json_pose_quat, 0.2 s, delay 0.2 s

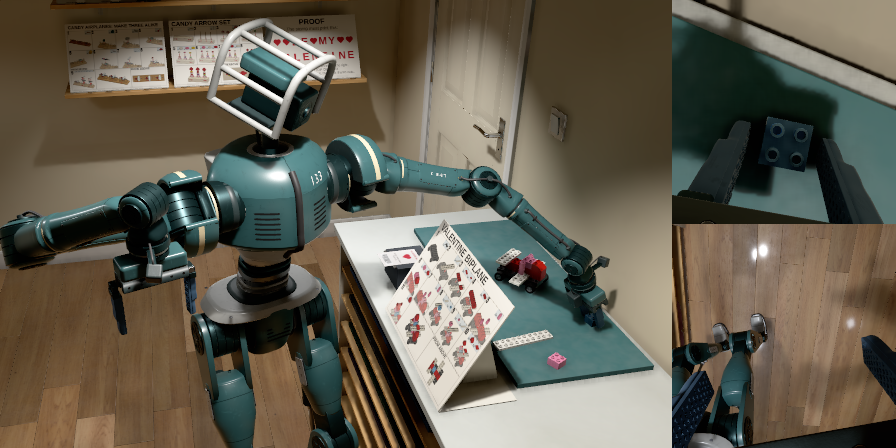R 331 -380 417, 0 0 -100, -2 -100 0, 110. L 378 757 35, 8 41 -91, 98 -18 1, 50. Base. Camera 1366 -686 1136, -75 48 -46, 53 85 1
{"right": {"position": [0.331, -0.380, 0.417], "rotation": [0.001, -1.000, 0.009, -0.001], "gripper": 0.110}, "left": {"position": [0.378, 0.757, 0.035], "rotation": [0.134, -0.750, -0.626, -0.168], "gripper": 0.050}, "base": [0.000, 0.000, 0.000]}

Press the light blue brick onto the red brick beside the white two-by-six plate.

{"left": {"gripper": 0.022}}
